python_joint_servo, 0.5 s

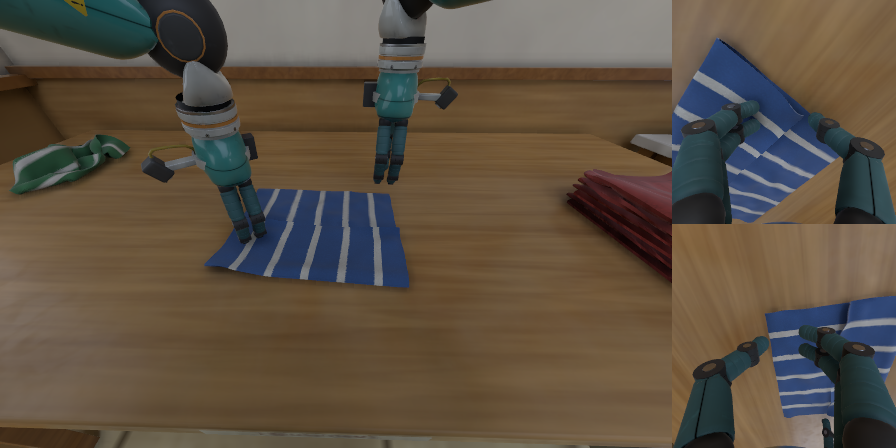R joints 84 28 -74 57 -96 83 53, 566 -87 870, 0 0 -100, -99 14 0, 33, tips 0 -25 145, 12 24 146, -12 24 147. L joints 80 46 -86 93 -104 72 100, 482 151 824, 10 6 -99, 83 55 11, 54, tips 0 36 146, 12 -35 146, -12 -35 146. Torso joints 488. Base. Head 0 40. Camera 193 0 1055, 77 0 -64, 0 -100 0
right.servo_j([1.462, 0.487, -1.283, 0.998, -1.677, 1.448, 0.932])
right.gripper.move(0.033)
right.move_thumb(0.000, -0.025, 0.145)
right.move_index(0.012, 0.024, 0.146)
right.move_middle(-0.012, 0.024, 0.147)
left.servo_j([1.398, 0.808, -1.502, 1.625, -1.813, 1.260, 1.749])
left.gripper.move(0.054)
left.move_thumb(0.000, 0.036, 0.146)
left.move_index(0.012, -0.035, 0.146)
left.move_middle(-0.012, -0.035, 0.146)
torso.move(0.488)
base.move(0.000, 0.000, 0.000)
head.move(-0.001, 0.699)

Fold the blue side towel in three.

right.servo_j([1.462, 0.487, -1.283, 0.997, -1.677, 1.448, 0.931])
right.move_index(0.012, 0.023, 0.146)
right.move_middle(-0.012, 0.025, 0.146)
left.servo_j([1.433, 0.827, -1.477, 1.623, -1.764, 1.293, 1.677])
left.gripper.move(0.025)
left.move_thumb(0.000, 0.023, 0.146)
left.move_index(0.012, -0.024, 0.146)
left.move_middle(-0.012, -0.024, 0.146)
